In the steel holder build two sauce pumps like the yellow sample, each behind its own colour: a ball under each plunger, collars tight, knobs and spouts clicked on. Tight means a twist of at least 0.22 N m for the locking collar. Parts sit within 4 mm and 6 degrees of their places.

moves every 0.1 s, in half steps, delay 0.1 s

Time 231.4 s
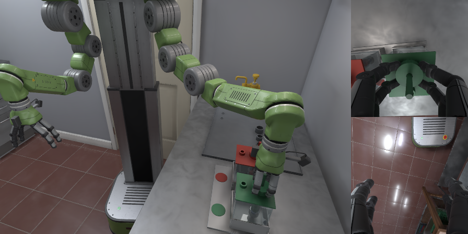C531 R368620406500600500600500496126t518426647i518574647m482574647r482426647e387586475 L563623356500600500464500407031t520523645i518476645m482475646r482523645e522565421

hold
hold
L499502503500538500500
L499504503500570500500
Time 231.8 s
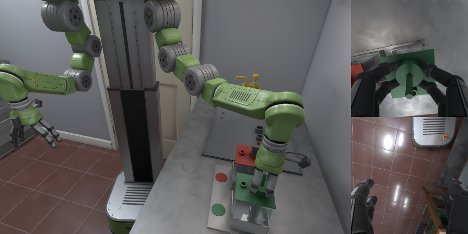C531 R368620406500600500600500496126t518426647i518574647m482574647r482426647e387586475 L563623356500600500455500411031t520523645i518476645m482475646r482523645e522565421

L497502503502558499500
L497502503
L500504504501506502500
hold
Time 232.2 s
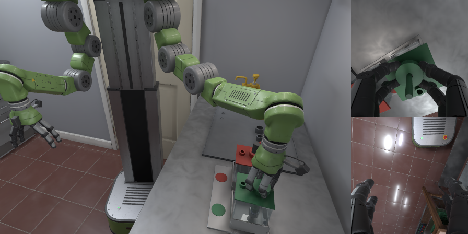C531 R368620406500600500600500496126t518426647i518574647m482574647r482426647e387586476 L563623356500600500428500431031t520523645i518476645m482476645r482524645e521564421

hold
Li501534484m501535483r501465483
L500502504502512499500
L500502504502528499500i501534484m501535483r501465483
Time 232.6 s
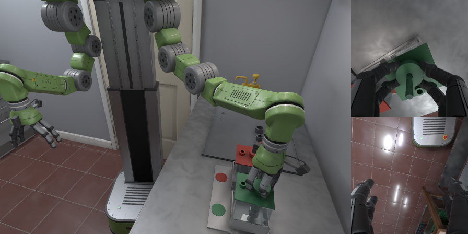C531 R368620406500600500600500496126t518426647i518574647m482574647r482426647e387586476 L563623356499600500428500431031t520523645i518476645m482476645r482524645e522563421

L500502504500532500500i501534484m501535483r501465483
L500502504500520500500i501535484m501535484r501465483
Li501535484m501534484r501464483
Li501535484m501533484r501464483
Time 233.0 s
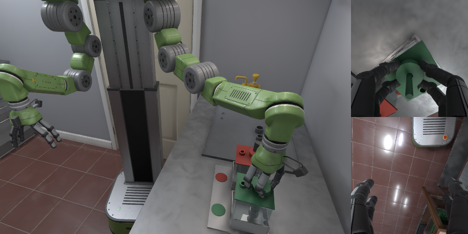C531 R368620406500600500600500496126t518426647i518574647m482574647r482426647e387586476 L563623356499600500419500442031t520523645i518476645m482477645r482524646e522563421

Li502535484m502533484r502464483
Lt498483493i501526490m501525490r501474489
Lt499495499i500508498m500508498r500492498
Lt500501500i500499500m500499500r500500501
